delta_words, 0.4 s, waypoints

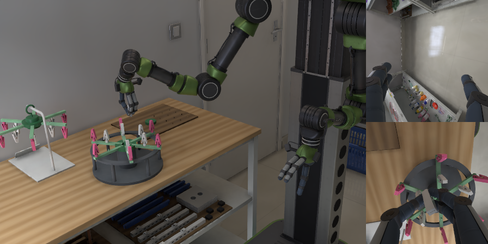R -266 737 1778, 7 99 -7, 69 -10 -72, 1, tips 0 -9 144, 12 10 146, -12 9 145. L 326 831 1301, -50 71 -50, 51 71 49, 126, tips 0 75 145, 12 -74 147, -12 -74 147. Base. Camera 955, -2 41 91, 100 5 0

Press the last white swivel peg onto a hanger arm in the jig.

R left 58 down 23 near 111 tipaway 0 close 1t500506498i500490496m500496499 L right 0 tipaway 0 B500500500
